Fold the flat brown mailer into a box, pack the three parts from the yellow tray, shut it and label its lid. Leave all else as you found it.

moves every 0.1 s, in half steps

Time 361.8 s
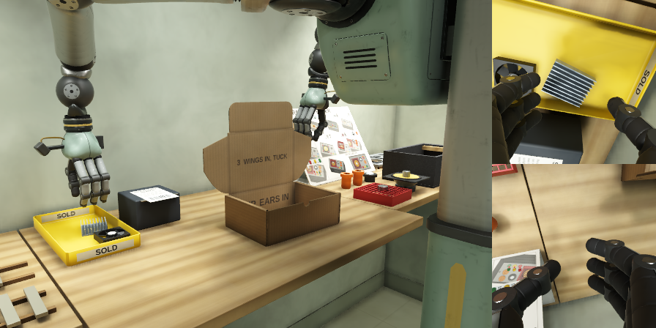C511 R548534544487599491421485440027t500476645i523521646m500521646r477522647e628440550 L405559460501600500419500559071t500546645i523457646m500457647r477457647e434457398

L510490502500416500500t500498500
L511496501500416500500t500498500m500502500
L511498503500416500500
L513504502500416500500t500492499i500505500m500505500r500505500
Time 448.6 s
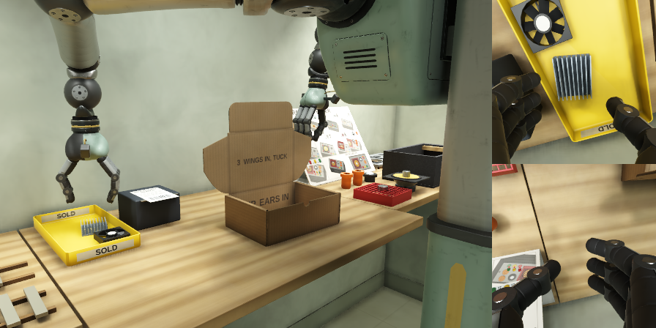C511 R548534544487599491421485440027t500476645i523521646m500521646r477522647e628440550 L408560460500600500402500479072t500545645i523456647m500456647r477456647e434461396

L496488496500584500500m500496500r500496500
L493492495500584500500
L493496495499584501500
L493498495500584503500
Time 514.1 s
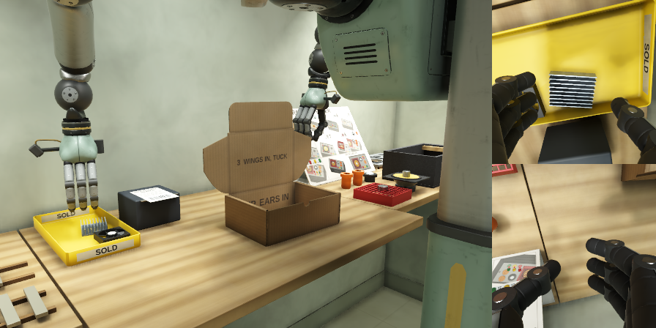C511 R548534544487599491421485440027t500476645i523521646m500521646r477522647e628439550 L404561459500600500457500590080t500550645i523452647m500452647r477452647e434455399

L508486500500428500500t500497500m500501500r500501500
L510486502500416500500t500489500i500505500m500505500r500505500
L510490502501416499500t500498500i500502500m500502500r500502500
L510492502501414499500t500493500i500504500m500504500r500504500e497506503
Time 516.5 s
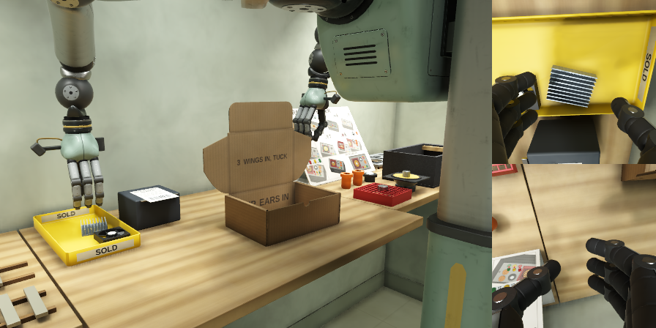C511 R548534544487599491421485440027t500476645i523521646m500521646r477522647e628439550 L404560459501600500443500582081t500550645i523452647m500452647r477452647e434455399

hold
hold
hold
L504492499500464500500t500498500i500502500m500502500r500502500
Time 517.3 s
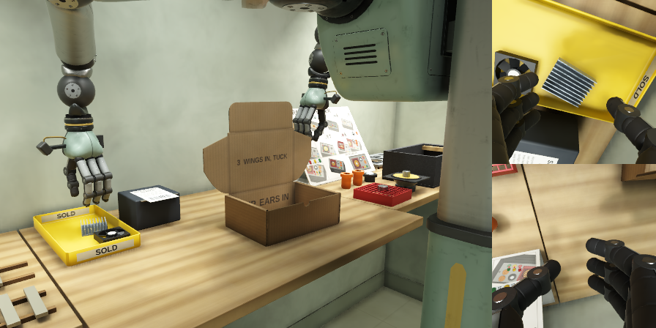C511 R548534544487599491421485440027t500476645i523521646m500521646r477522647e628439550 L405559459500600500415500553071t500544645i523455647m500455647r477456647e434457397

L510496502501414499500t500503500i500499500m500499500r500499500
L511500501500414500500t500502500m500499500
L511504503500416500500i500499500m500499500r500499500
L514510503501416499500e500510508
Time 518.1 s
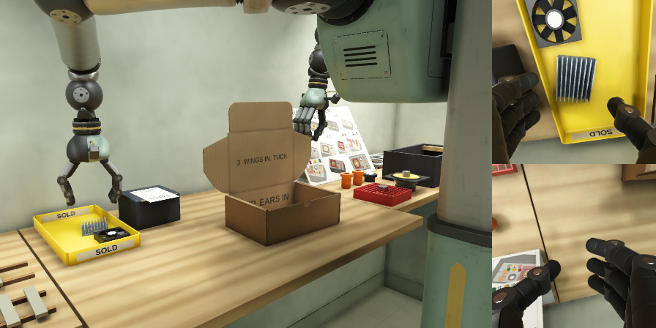C511 R548534544487599491421485440027t500476645i523521646m500521646r477522647e628439550 L409561461500600500410500455073t500546645i523455647m500455647r477455647e434462396

hold
L501496499500506500500t500502500i500498500m500498500r500498500
L497492497500534500500t500504500i500497500m500496500r500496500
L496488496500566500500i500497500
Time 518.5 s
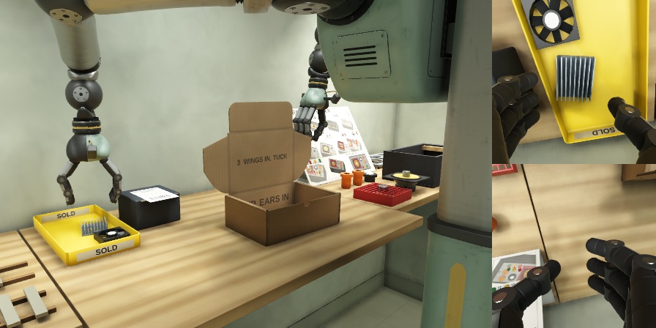C511 R548534544487599491421485440027t500476645i523521646m500521646r477522647e628439550 L408560461500600500406500465076t500547645i523454647m500454647r477454647e434461396

L496486496500582500500m500498500
L494488497500584500500
L493492495499584501500
L493496495499586501500e498482510
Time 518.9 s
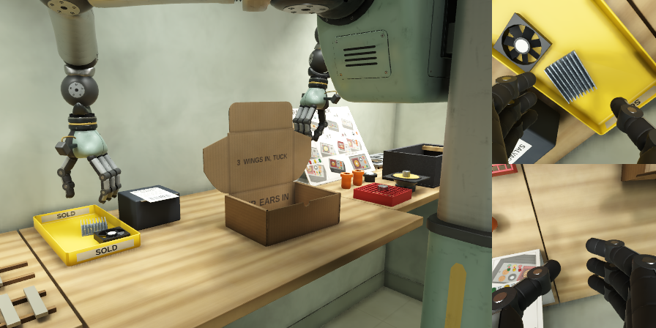C511 R548534544487599491421485440027t500476645i523521646m500521646r477522647e628439550 L407558460500600500403500526080t500549645i523452647m500452647r477452647e434459397

Re496498501 L493498495501584501500e501482510
L492502494500584500500
L490508495500584500500
L492516494499578501500
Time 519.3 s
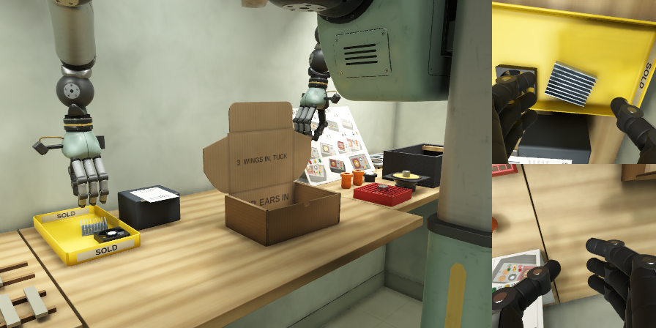C511 R548534544487599491421485440027t500476645i523521646m500521646r477522647e628439550 L405560459501600500438501578080t500550645i523452647m500452647r477452647e434456398

L496508498501548501500
L500502497500518500500
hold
hold
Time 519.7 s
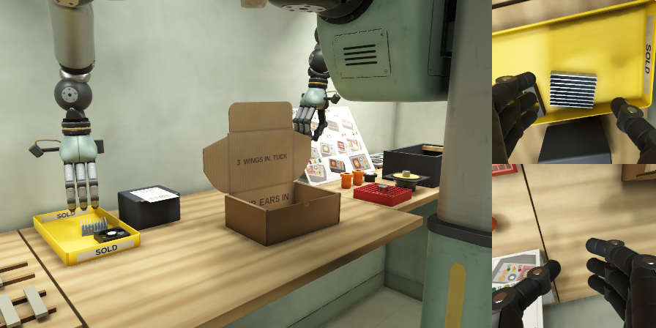C511 R548534544487599491421485440027t500476645i523521646m500521646r477522647e628439550 L404561459501600500456500590080t500550645i523452647m500452647r477452647e434456399

L506492500501464501500t500498500i500502500m500502500r500502500
L507486502501430501500t500497500i500501500m500501500r500501500
L508486500500418500500t500490499i500505500m500504500r500505500
L511490501501418499500t500498500i500502500m500502500r500503500
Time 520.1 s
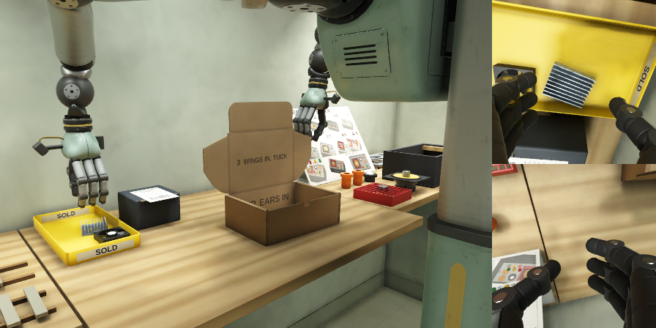C511 R548534544487599491421485440027t500476645i523521646m500521646r477522647e628439550 L405559459500600500424500565076t500546645i523454647m500453647r477453647e434457397

L511492501501416499500t500495500i500504500m500504500r500504500
L510494502500416500500t500503500i500499500m500501500r500501500e498506507
L511500503500416500500i500499500r500499500
L513504505500416500500i500499500m500499500r500499500
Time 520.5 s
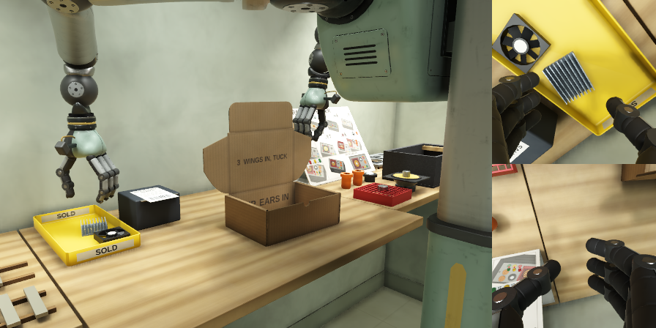C511 R548534544487599491421485440027t500476645i523521646m500521646r477522647e628439550 L407558460500600500401500516071t500545645i523456647m500456647r477456647e434459396

L513510502501416499500
L513512502501424499500
L508508500500452500500
hold
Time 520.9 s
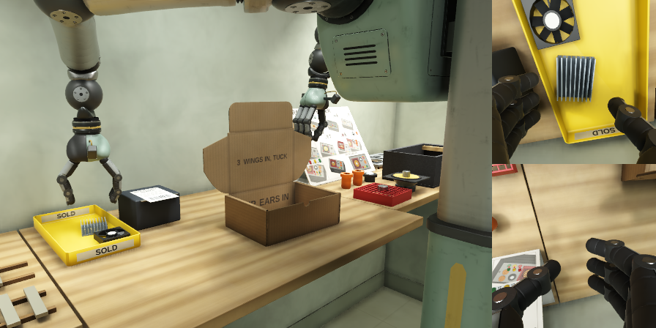C511 R548534544487599491421485440027t500476645i523521646m500521646r477522647e628439550 L409561461500600500408500460074t500546645i523455647m500455647r477455647e434462396

L501500499500498500500
hold
L501498499500506500500t500502500i500498500m500498500r500498500
L500492497500534500500t500504500i500496500m500496500r500496500
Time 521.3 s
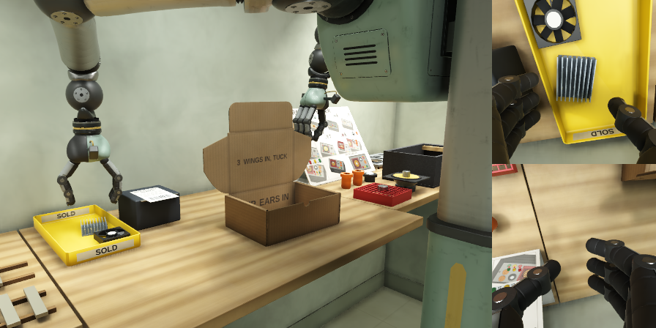C511 R548534544487599491421485440027t500476645i523521646m500521646r477522647e628439550 L409561461500600500409500458074t500547645i523455647m500455647r477455647e434462396

L496486496500566500500i500497500
L493486495500582500500i500498500m500498500e500480508
L494488497500584500500e499478511
L494490497499584501500
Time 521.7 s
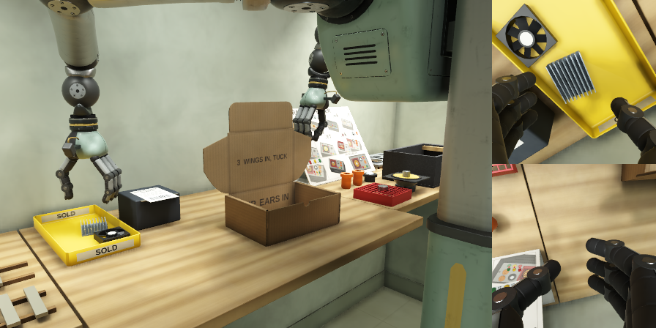C511 R548534544487599491421485440027t500476645i523521646m500521646r477522647e628439550 L407559460500600500401500512080t500550645i523452647m500452647r477452647e434459397

L493494495499582501500
L493500495500582500500
L492504494500584500500
L492508494501584501500
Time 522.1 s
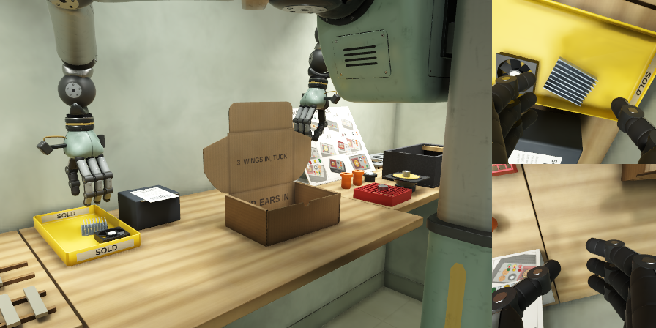C511 R548534544487599491421485440027t500476645i523521646m500521646r477522647e628439550 L405559459500600500427500568081t500550645i523452647m500452647r477452647e434456398

L493512495501578501500
L496510496500550500500
L499502499500518500500
hold
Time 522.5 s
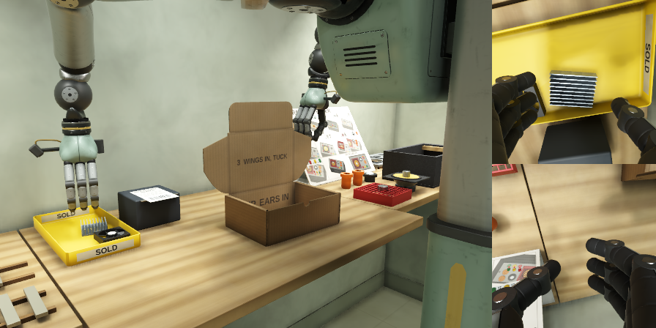C511 R548534544487599491421485440027t500476645i523521646m500521646r477522647e628439550 L404561459501600500457500590081t500550645i523452647m500452647r477452647e434456398

hold
L506492500500464500500t500497500i500503500m500503500r500503500e500500506
L507486502500430500500t500493500e498498504
L510486502500416500500t500498500i500501500m500501500r500501500
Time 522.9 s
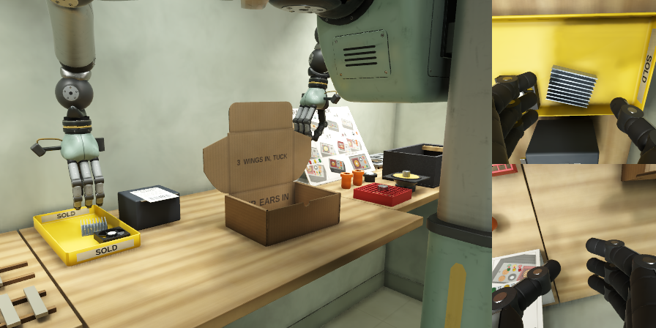C511 R548534544487599491421485440027t500476645i523521646m500521646r477522647e628439550 L405560459500600500436500577077t500548645i523454647m500454647r477453647e434456398

L510490502500416500500t500498500i500501500m500501500r500502500
L510492502500416500500t500491500i500506500m500505500r500506500
L510494502500418500500t500502500i500501500m500501500r500501500
L511500501500416500500t500494500i500504500m500504500r500504500
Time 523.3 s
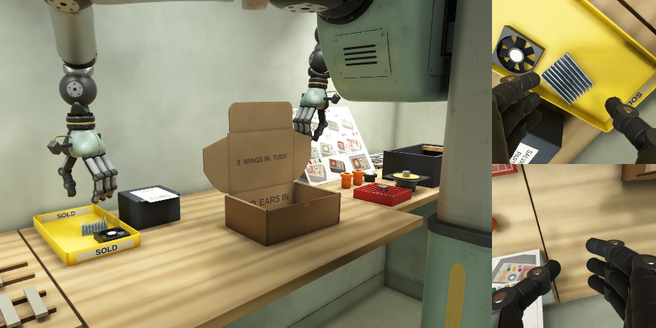C511 R548534544487599491421485440027t500476645i523521646m500521646r477522647e628439550 L406558460500600500403500525069t500543645i523457647m500456647r477457647e434458397

L513506502501414499500t500504500i500498500m500499500r500498500
L513510502501416499500
L511512503500422500500m500498500
L507508502500452500500
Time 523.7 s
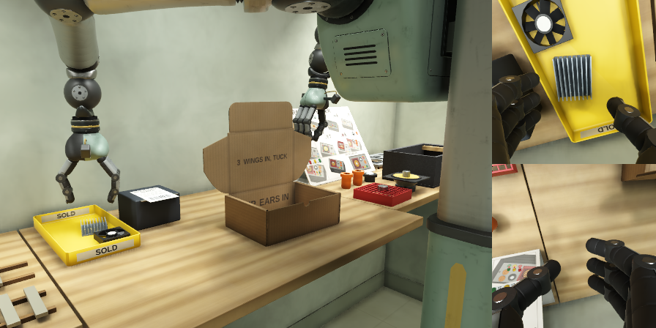C511 R548534544487599491421485440027t500476645i523521646m500521646r477522647e628439550 L408560461500600500406500465072t500546645i523456647m500456647r477456647e434462396

hold
hold
L503498497500500500500
hold
L501498499
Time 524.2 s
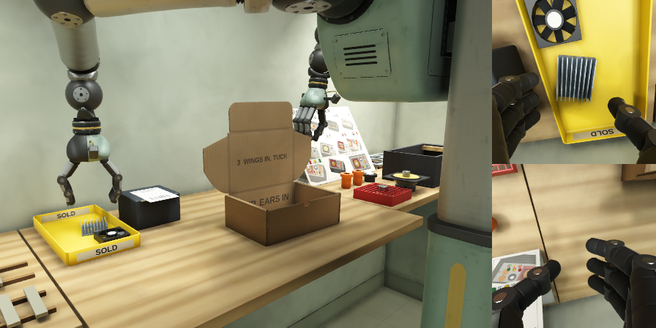C511 R548534544487599491421485440027t500476645i523521646m500521646r477522647e628439550 L409561461500600500410500457074t500546645i523455647m500455647r477455647e434463396

L501498499500506500500t500502500i500498500m500498500r500498500
L499492499500534500500t500504500i500496500m500496500r500496500e501490507
L496486496501566501500e497480506
L496486496501580501500
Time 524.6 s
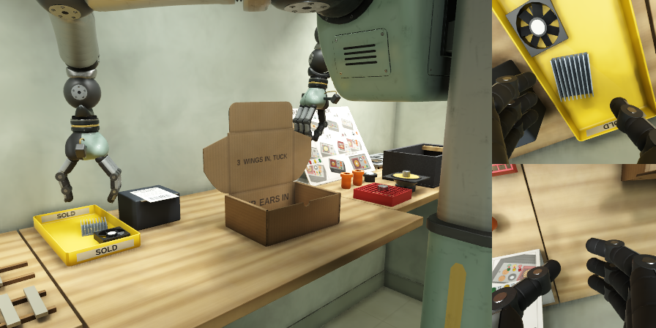C511 R548534544487599491421485440027t500476645i523521646m500521646r477522647e628439550 L408559460500600500401500488080t500549645i523452647m500452647r477452647e434460396

L496488496499584501500r500499500
L496492496499584501500
L494496497500582500500
L492500494500582500500
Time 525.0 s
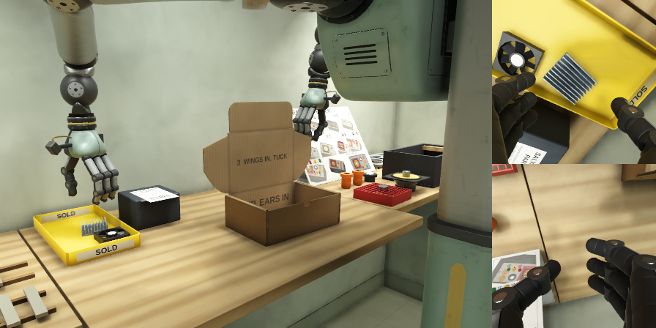C511 R548534544487599491421485440027t500476645i523521646m500521646r477522647e628439550 L407558460500600500409500541081t500550645i523452647m500452647r477452647e434458397

L492502494500586500500
L492508494499584501500e502488517
L492512494500578503500
L496508496500550500500
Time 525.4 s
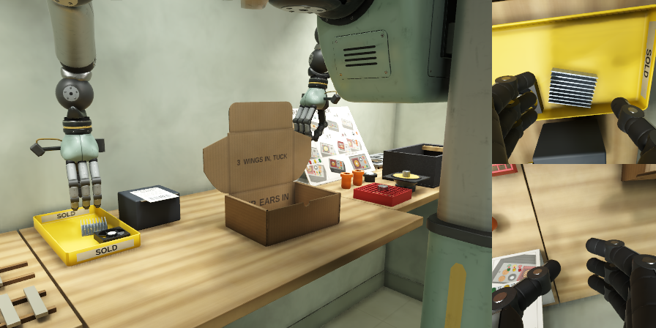C511 R548534544487599491421485440027t500476645i523521646m500521646r477522647e628439550 L404561459500600500454500589081t500550645i523452647m500452647r477452647e434456398

L500502497
hold
hold
L506492500501466501500t500498500i500502500m500502500r500502500
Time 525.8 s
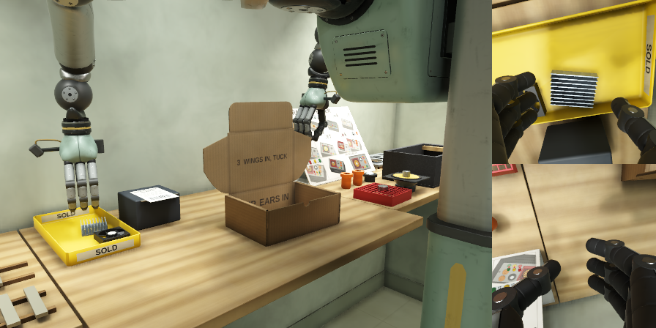C511 R548534544487599491421485440027t500476645i523521646m500521646r477522647e628439550 L404561459500600500454500589081t500550645i523452647m500452647r477452647e434456399

L507486502501430501500t500495500i500505500m500505500r500505500
L510486502500416500500t500495500
L510490502501416499500i500505500m500505500r500505500
L510492502501416499500i500504500m500504500r500504500
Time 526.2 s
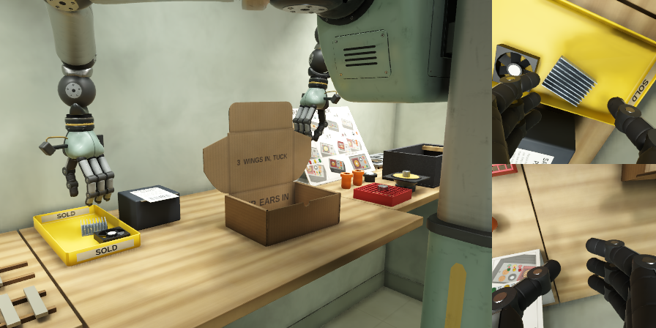C511 R548534544487599491421485440027t500476645i523521646m500521646r477522647e628439550 L406559459500600500415500553072t500546645i523456647m500456647r477456647e434458397

L508494503500416500500t500498500
L511500503500416500500t500498500i500502500m500502500r500502500e500510508
L511504503500418500500e499508511
L514510503501416499500t500491500i500505500m500505500r500505500
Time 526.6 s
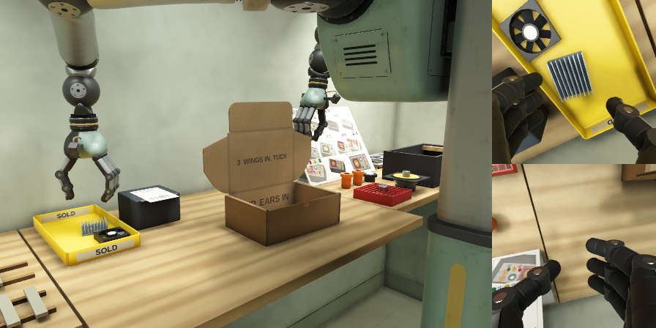C511 R548534544487599491421485440027t500476645i523521646m500521646r477522647e628439550 L407559460500600500400500493068t500544645i523459647m500459647r477459647e434460396

L513514502501422499500t500498500i500501500m500501500r500501500
L508510500500450500500t500494500i500503500m500503500r500503500
L503500500t500502500i500498500m500498500r500498500
hold
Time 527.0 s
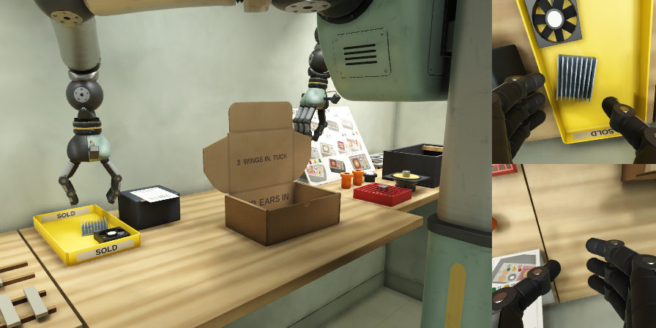C511 R548534544487599491421485440027t500476645i523521646m500521646r477522647e628439550 L409561461500600500410500457062t500540645i523461647m500461647r477461647e434462397

Lt500502500
L501498499500506500500t500502500
L497492497500534500500t500504500i500496500m500496500r500496500
L496488496500566500500t500508500i500493500m500493500r500493500
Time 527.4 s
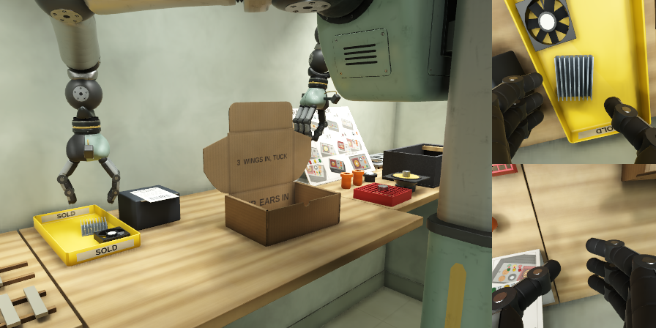C511 R548534544487599491421485440027t500476645i523521646m500521646r477522647e628439550 L408560461500600500404500473068t500543645i523458647m500458647r477458647e434462397

L494486497500582500500t500508500i500493500m500493500r500493500
L494488497500582500500i500495500m500495500r500495500
L493490495500584500500e502482509
L495494494499584501500e499482511
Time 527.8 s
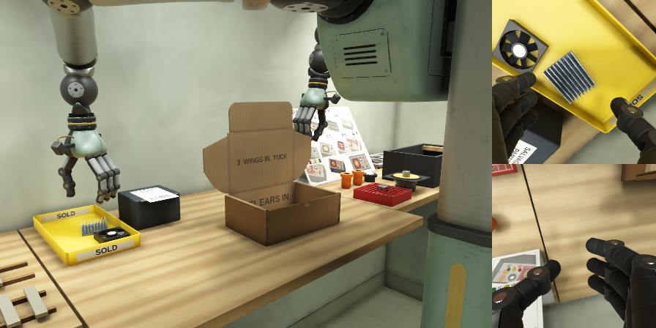C511 R548534544487599491421485440027t500476645i523521646m500521646r477522647e628439550 L407558460501600500404500527080t500549645i523452647m500452647r477452647e434458397

L493500495500584503500e501486510
L493504495500582500500
L489508494500582500500
L490514495500578500500
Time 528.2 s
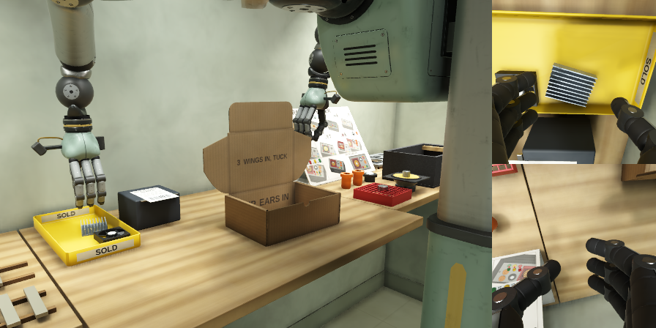C511 R548534544487599491421485440027t500476645i523521646m500521646r477522647e628439550 L404560459501600500443500582080t500550645i523452647m500452647r477452647e434456398

L494510497500550500500
hold
hold
hold
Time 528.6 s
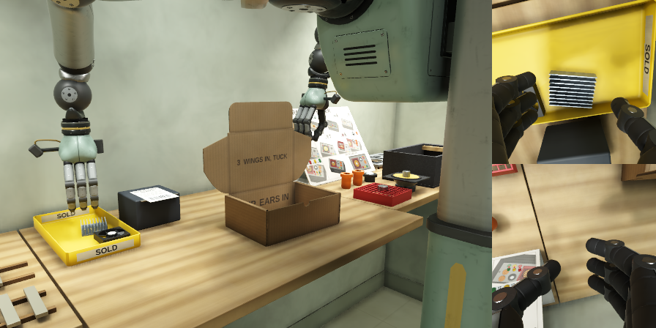C511 R548534544487599491421485440027t500476645i523521646m500521646r477522647e628439550 L404561459501600500456500590080t500550645i523452647m500452647r477452647e434456399

L507492499501464501500t500497500i500503500m500503500r500503500
L508486500501430501500t500493500
L510486499500418500500t500498500i500501500m500501500r500501500
L510490502500416500500t500498500i500501500m500501500r500501500
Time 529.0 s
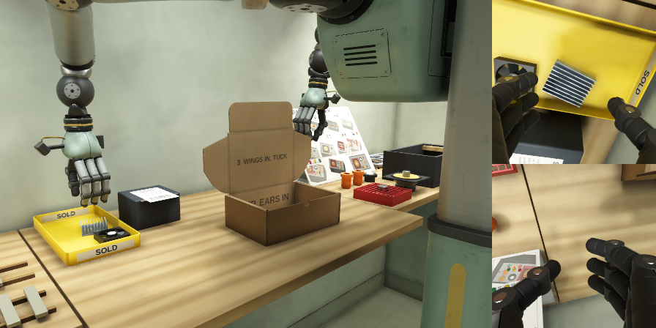C511 R548534544487599491421485440027t500476645i523521646m500521646r477522647e628439550 L405559459500600500419500559075t500546645i523454647m500454647r477454647e434457397

L510492502500416500500t500491500i500505500m500505500r500505500
L510496502501418499500t500502500i500501500m500500499r500501500e498506504
L510500502501418499500t500494500i500504500m500504500r500504500
L513502502500416500500t500504500i500498500m500498500r500498500
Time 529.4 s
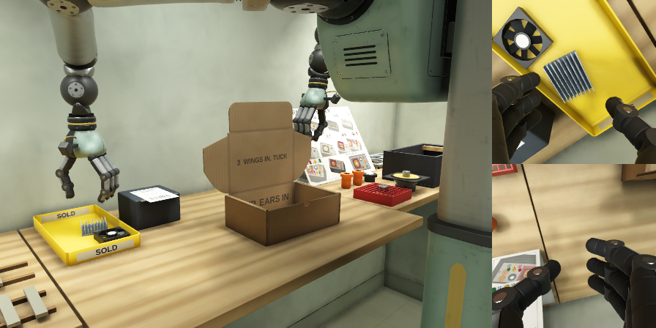C511 R548534544487599491421485440027t500476645i523521646m500521646r477522647e628439550 L407558460500600500400500501069t500543645i523457647m500457646r477457647e434459396

L514510503500416500500
L514514503501422499500i500498500m500498500r500498500
L507508502501452499500
L504502499500482500500
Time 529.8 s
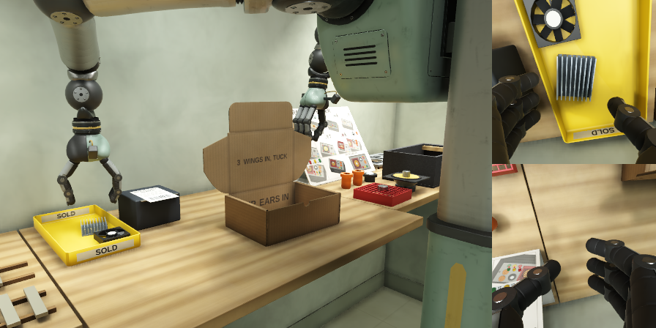C511 R548534544487599491421485440027t500476645i523521646m500521646r477522647e628439550 L409561461500600500409500458073t500546645i523455647m500455647r477455647e434463396

hold
hold
L497492497500536500500t500502500i500498500m500498500r500498500
L496486496500570500500t500504500i500496500m500496500r500496500
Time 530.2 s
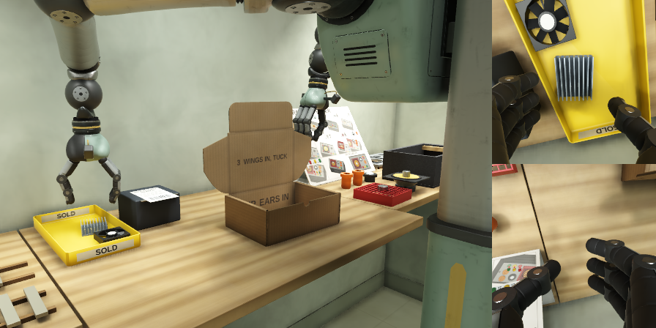C511 R548534544487599491421485440027t500476645i523521646m500521646r477522647e628439550 L408560461500600500404500473075t500547645i523455647m500454647r477455647e434462396

L496486496500582500500m500497500
L496488496500584500500e500482508
L493492495499584501500e501482513
L493494495499584501500e501486513
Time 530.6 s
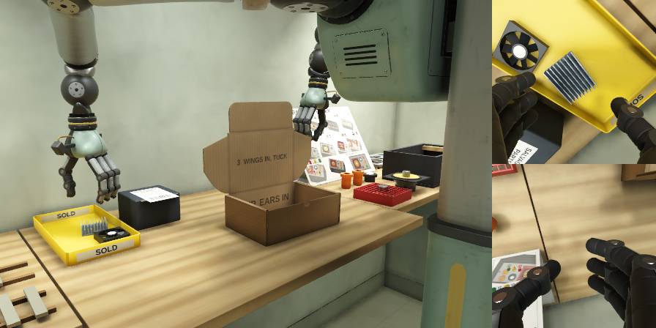C511 R548534544487599491421485440027t500476645i523521646m500521646r477522647e628439550 L407558460500600500406500535080t500550645i523452647m500452647r477452647e434458397

L493500495500584500500e499490511
L492504494500582500500e499490511
L492508494501582501500e501492510
Re496502501 L493512495501578501500
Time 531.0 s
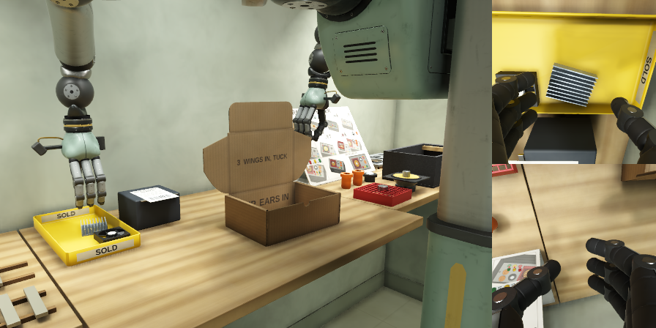C511 R548534544487599491421484440027t500476645i523521646m500521646r477522647e627438550 L405560459500600500444500583080t500550645i523452647m500452647r477452647e434456398

L496510496499548501500e499498514
L500502497499518501500
hold
hold
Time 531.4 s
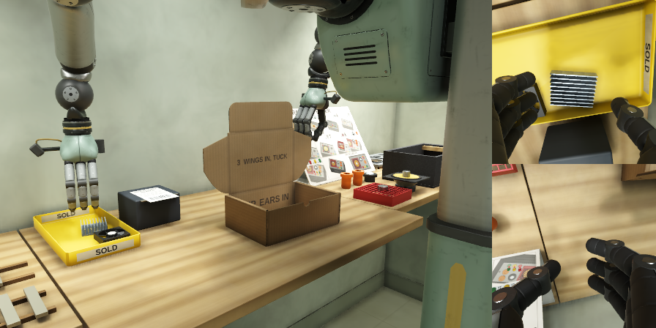C511 R548534544487599491421484440027t500476645i523521646m500521646r477522647e628439550 L404561459500600500457500590080t500550645i523452647m500452647r477452647e434455398

hold
hold
L504494499501464499500t500495500i500503500m500504500r500503500
L507488502501430499500t500494500i500505500m500505500r500505500
L510486502500416500500m500505500
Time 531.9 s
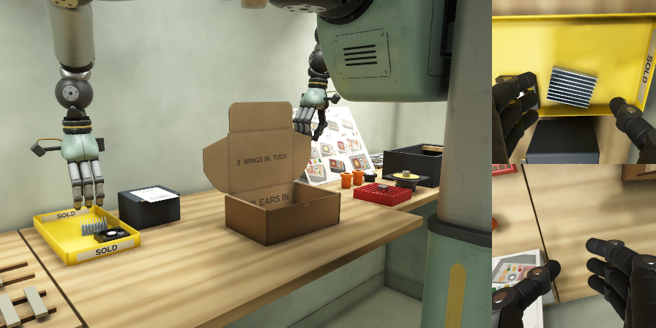C511 R548534544487599491421485440027t500476645i523521646m500521646r477522647e628439550 L405560459500600500436500576075t500547645i523454647m500455647r477454647e434456397

L510488502500414500500i500505500m500505500r500505500
L510492502500414500500i500504500r500504500
L510494502500414500500
L510500502500416500500t500501500i500501500m500501500r500501500
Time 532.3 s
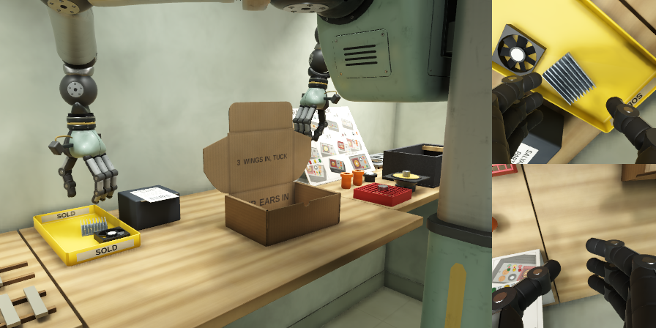C511 R548534544487599491421485440027t500476645i523521646m500521646r477522647e628439550 L407558460500600500403500523068t500544645i523459647m500459647r477459647e434459396

L511504501501414499500t500495500i500503500m500503500r500503500e498508507
L513510502501414499500t500499500i500501500m500501500r500501500e500510508
L513512505500422500500t500498500i500501500m500501500r500501500e502518509
L510510502500450500500m500499500
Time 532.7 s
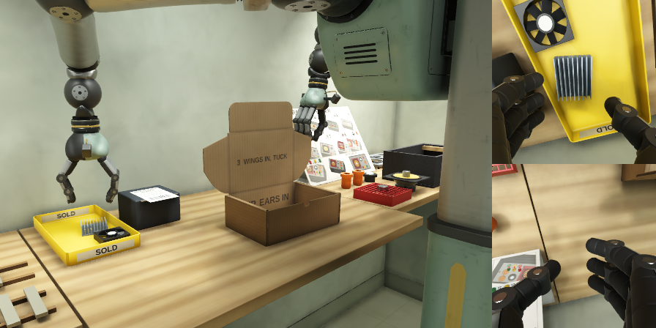C511 R548534544487599491421485440027t500476645i523521646m500521646r477522647e628439550 L409560461500600500407500462065t500543645i523460647m500460647r477460647e434462397

hold
hold
L501498499500500500500
hold
L501498499500506500500t500501500i500498500m500498500r500498500
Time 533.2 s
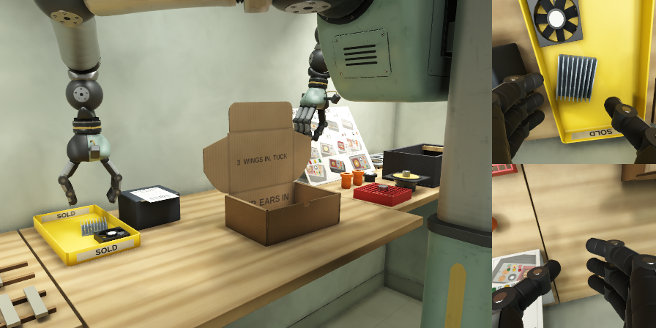C511 R548534544487599491421485440027t500476645i523521646m500521646r477522647e628439550 L409561461500600500411500455065t500543645i523460647m500460647r477460647e434462397

L499494496500536500500t500505500i500494500m500494500r500494500
L496488496500568500500t500507500i500492500m500492500r500492500
L494486497500582500500
L494488497501584501500
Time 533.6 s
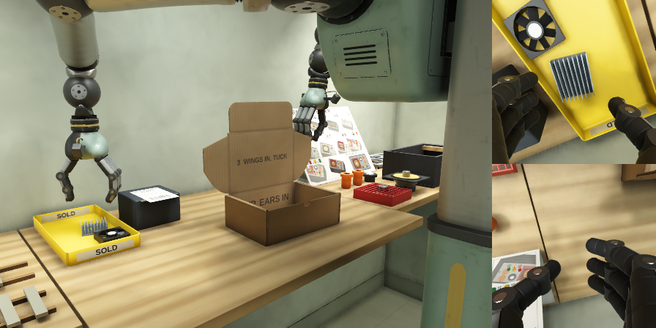C511 R548534544487599491421485440027t500476645i523521646m500521646r477522647e628439550 L408559460500600500401500487075t500547645i523454647m500454647r477454647e434460396

L493492495500584503500
L493494495499586501500e499482514
L493498495500586500500e501482513
L490502495500586500500
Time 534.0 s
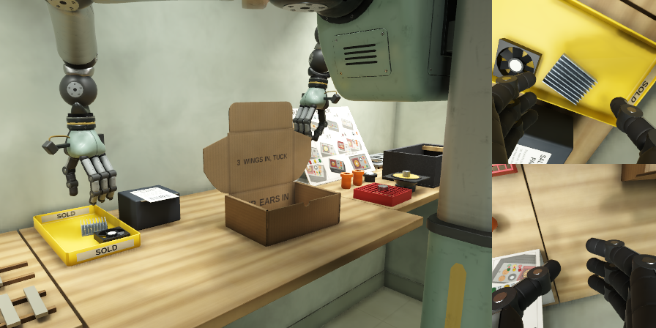C511 R548534544487599491421485440027t500476645i523521646m500521646r477522647e628439550 L406558460500600500417500555080t500549645i523452647m500452647r477452647e434457397

L490510492499584501500
L490512495499580501500
L496508496500550500500
L499502499501518501500
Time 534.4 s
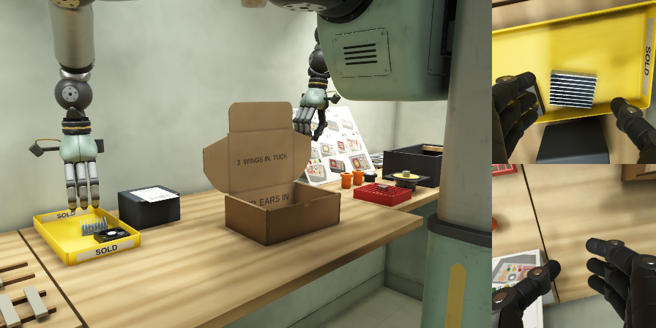C511 R548534544487599491421485440027t500476645i523521646m500521646r477522647e628439550 L404561459500600500456500590080t500549645i523452647m500452647r477452647e434456399

hold
L503498497500500500500
hold
L503498500500494500500t500498500i500501500m500502500r500501500
